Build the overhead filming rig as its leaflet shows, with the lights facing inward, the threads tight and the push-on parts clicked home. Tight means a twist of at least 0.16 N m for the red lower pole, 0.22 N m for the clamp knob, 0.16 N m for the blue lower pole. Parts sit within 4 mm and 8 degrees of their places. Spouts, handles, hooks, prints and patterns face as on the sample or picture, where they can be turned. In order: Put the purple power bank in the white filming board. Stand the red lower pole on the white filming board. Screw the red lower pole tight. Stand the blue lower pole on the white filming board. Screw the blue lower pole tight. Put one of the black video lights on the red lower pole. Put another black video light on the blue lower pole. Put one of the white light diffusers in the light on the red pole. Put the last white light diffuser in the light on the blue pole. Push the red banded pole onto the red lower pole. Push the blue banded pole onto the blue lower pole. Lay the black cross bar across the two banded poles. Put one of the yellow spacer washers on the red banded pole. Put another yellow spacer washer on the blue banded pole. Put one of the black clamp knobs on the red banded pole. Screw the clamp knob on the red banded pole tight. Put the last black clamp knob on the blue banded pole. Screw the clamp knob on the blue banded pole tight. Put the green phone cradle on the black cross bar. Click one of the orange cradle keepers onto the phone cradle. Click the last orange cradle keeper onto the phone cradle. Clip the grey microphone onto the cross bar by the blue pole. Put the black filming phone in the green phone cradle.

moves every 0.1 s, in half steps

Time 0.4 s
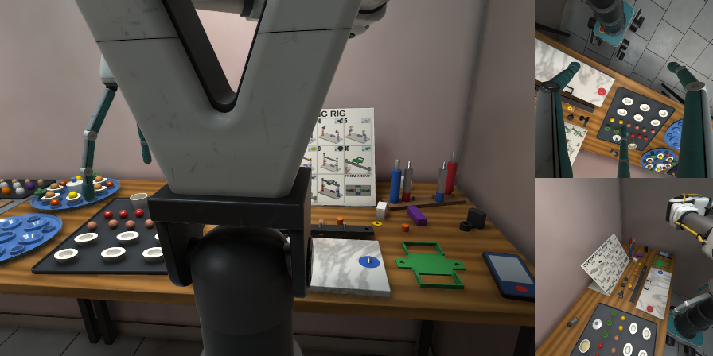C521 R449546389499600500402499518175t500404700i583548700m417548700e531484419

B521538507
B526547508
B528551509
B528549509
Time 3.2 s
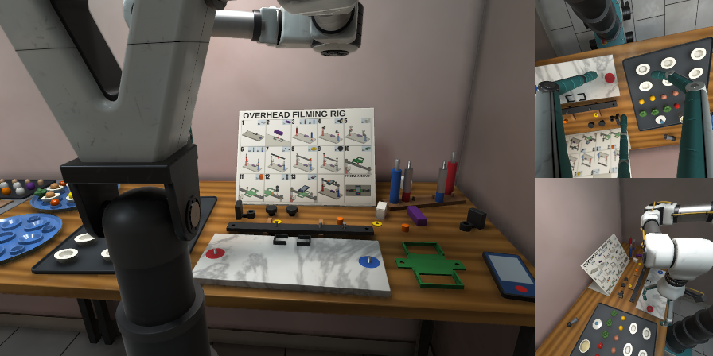C521 R452557421499600500437500578111t500438700i554531700m446531700e535491443

R626534529501572498500t500511500i490495500m510495500
R626534529501572498500t500511500i490494500m510494500
R627534530500572500500t500512500i490494500m510494500
R626534531498570499500t500512500i490494500m510494500
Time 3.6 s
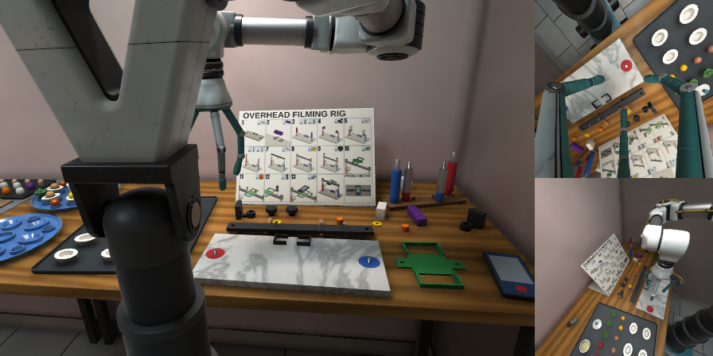C521 R474563427499600500475500597081t500454700i541524700m459524700e560494431

R625534530498570499500t500512500i490494500m510494500
R625534530500570497500t500512500i490494500m511494500
R625534530501572498500t500505500i490494500m510494500
R627534530501572498500t500506500i495497500m505497500
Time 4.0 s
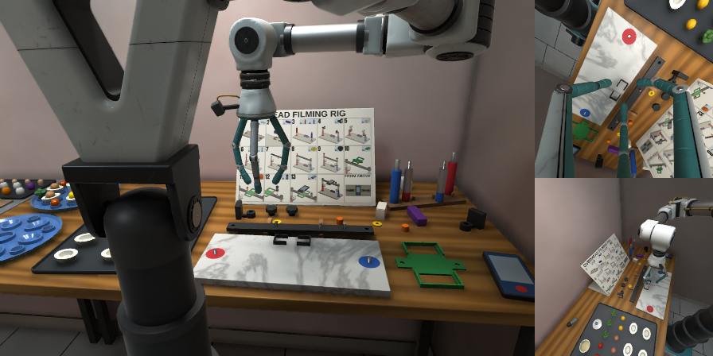C521 R496570432499600499517501599053t500466700i528516700m472516700e580494413

R627534530501572498500t500502499
R627534530501572498500t500510498i490494497m510494497
R626534531501572498500t500501500i498499500m502499500
R626534531501570498500t500506499i492496498m507496498
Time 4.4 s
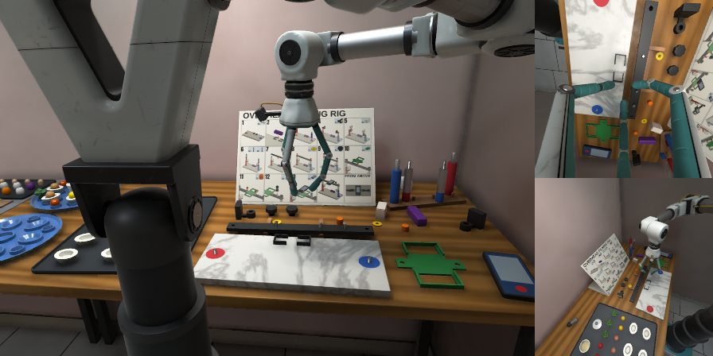C521 R519576437500600500557500582041t500473699i523513699m477513699e593493395

R626534531501570498500t500497501i504502501m496502501
R627534530500572500500
R626534529500572500500t500496501
R627534530501572498500
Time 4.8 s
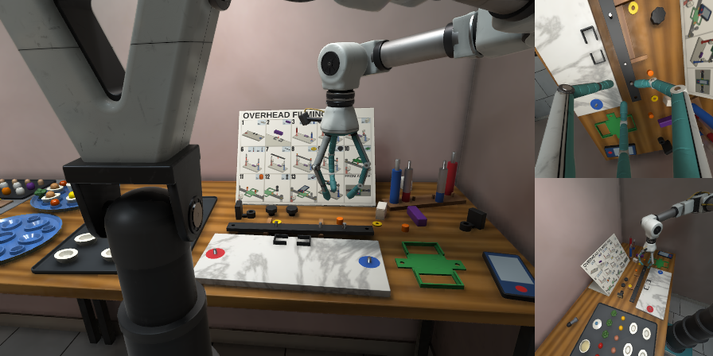C521 R541582442499600499586501552046t500471700i526515699m475515699e599490381

R626534531501570498500
R626532531501570498500
R625532530501572498500e511490466
R627534530501572498500e508488476
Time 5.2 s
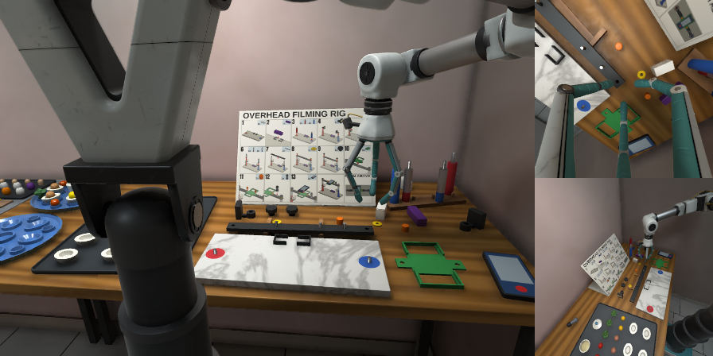C521 R563588448500600499599501512046t500470700i526515699m474515699e602489373

R626534531501572498500e504498485
R626534531501570498500e500506493
R623536529501570498500e498510499
R617536527501566498500
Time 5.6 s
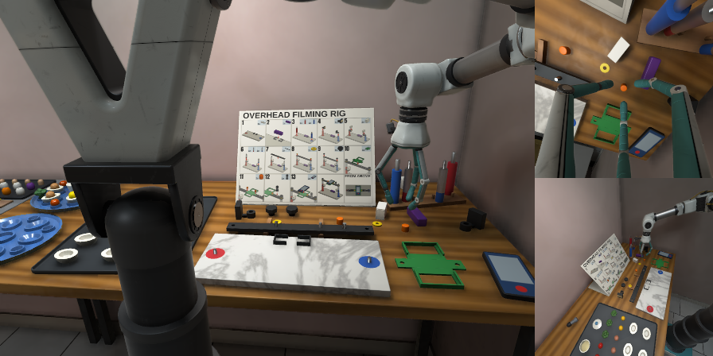C521 R585595453499600499595500470046t500470700i526515699m474515699e602489372

R592532521501552498500
R562526514501536498500
R532514507501520498500
hold
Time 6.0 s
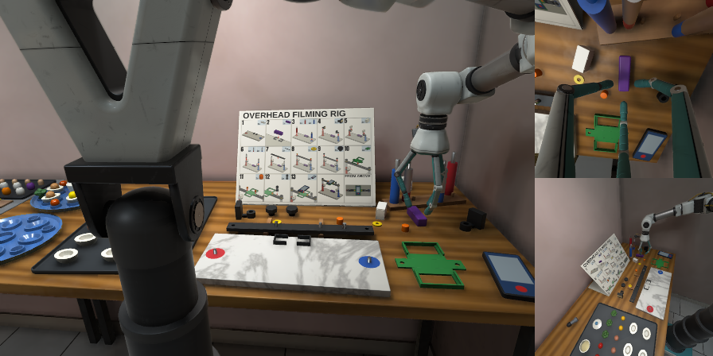C521 R596599456499600500587500451046t500470700i526515699m474515699e601491373

hold
hold
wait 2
R496496499
R494494498
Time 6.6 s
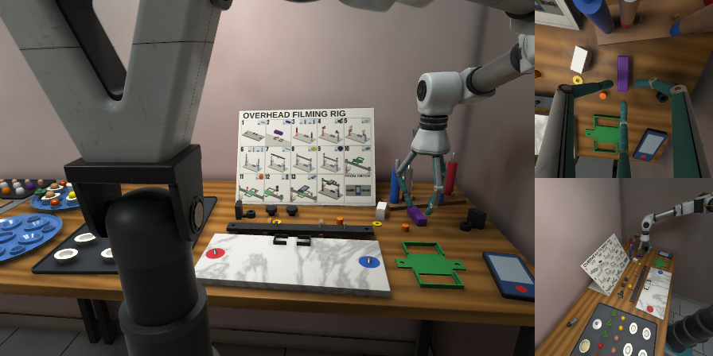C521 R596599456500600500587500451046t500470700i526515699m474515699e601491373

hold
hold
hold
R498508496500502500500
R498520496501504498500
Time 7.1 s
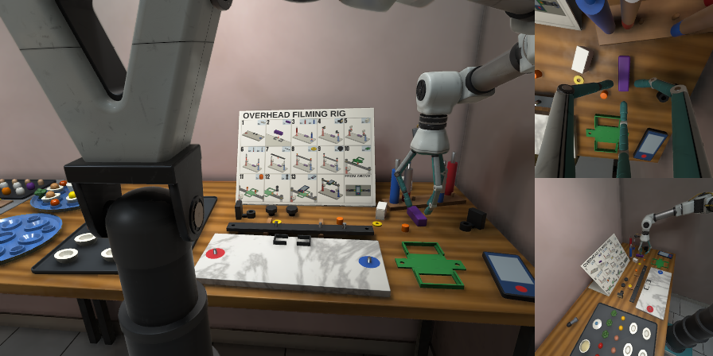C521 R595599455500600500587500450046t500470700i526515699m474515699e601491373

R496534495
R497538498
R497532498500502500500
R497524498
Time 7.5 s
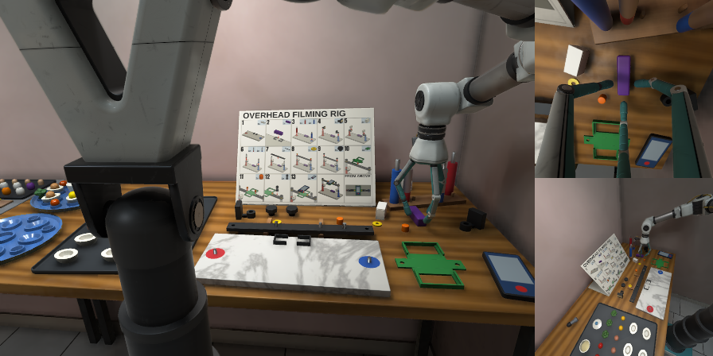C521 R595605455500600500586500449046t500470700i526515699m474515699e600494375

R497512498
R497506498
hold
hold
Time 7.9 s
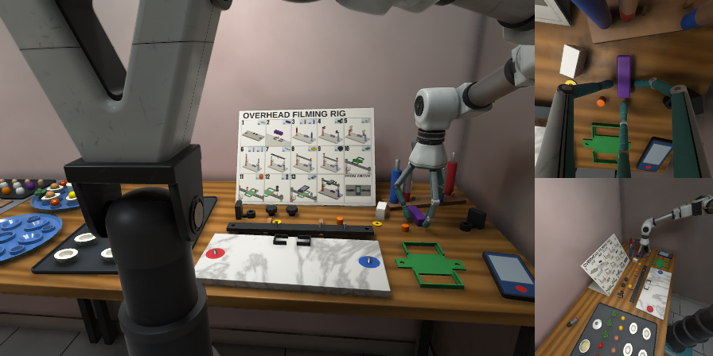C521 R595608455500600500586500449046t500470700i526515699m474515699e600495375

R498498499
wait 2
Rt500506500i495498500m505498500
Rt500511500i491495500m509495500
Rt500511500i490494500m510494500
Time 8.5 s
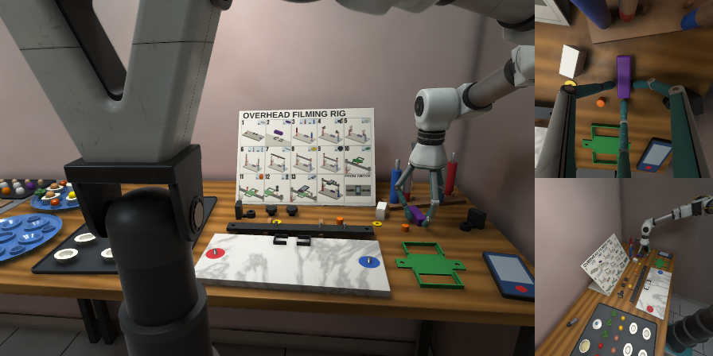C521 R595608455500600500586500449035t500477700i521512699m479512699e600495375

Rt500504499i495497499m505497499
Rt500507497i491494497m508495497
Rt500511496i487492495m512493495
Rm511494496
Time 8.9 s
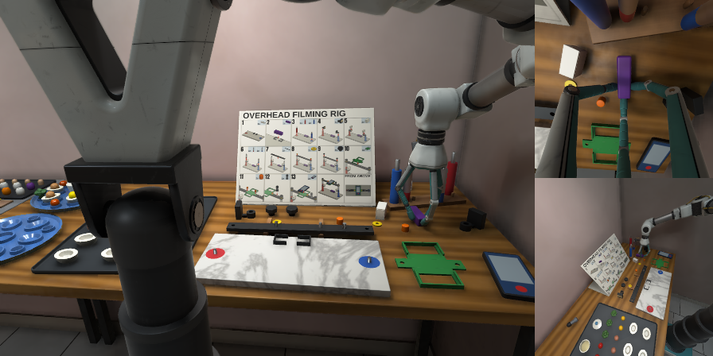C521 R595608455500600500586500449024t500482698i517510699m485509698e600495375

Rt500506498i492494497m506497498
Rt500505499
hold
Ri492493497
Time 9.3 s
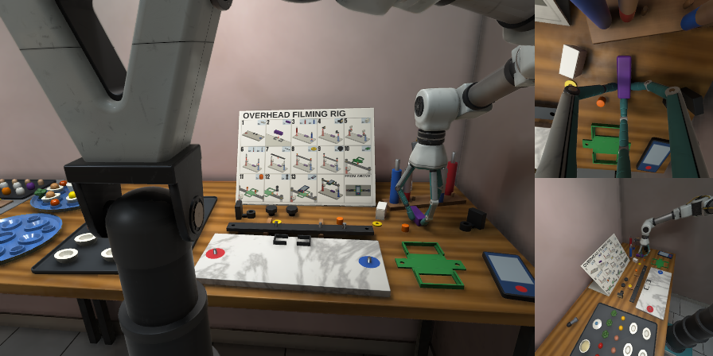C521 R595608455500600500586500449024t500481699i517510699m485509698e600495375

hold
hold
R497482498
R492470494500496500500
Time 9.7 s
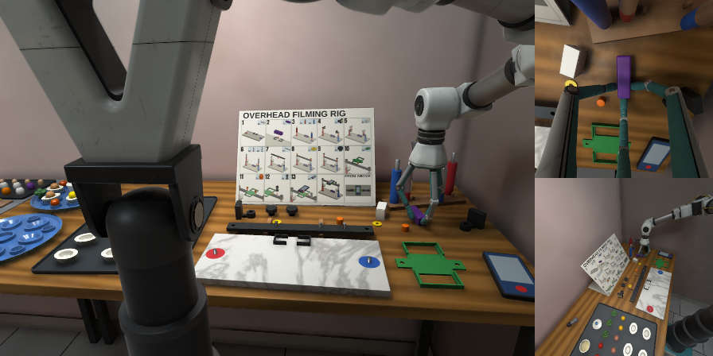C521 R595607455500600500586500449024t500481699i517510699m485509698e600494375

R473458480498486499500
R450454460496472499500
R427452441496460499500t500507498m505497499
R411452429493450500500t500508498i491493497m506496499
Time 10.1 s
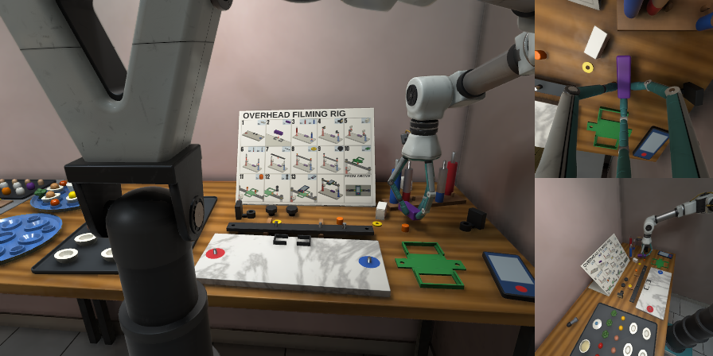C521 R589601450501600498592499460024t500481699i517510699m485509698e602491371

R402454425492446501500t500509497i489492496m508496498
R395456427490442500500t500510497i488491495m509495497
R390458433489442502500
R384462441489440502500
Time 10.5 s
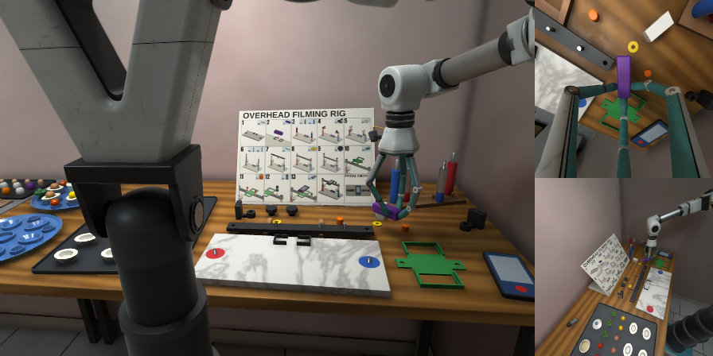C521 R569593436502600494600498497024t500482699i517510699m485508698e603487366

R380466451488440503500
R375472460489440504500e489512542
R371478472489440504500e483520560
R369484485489440504500e474528578
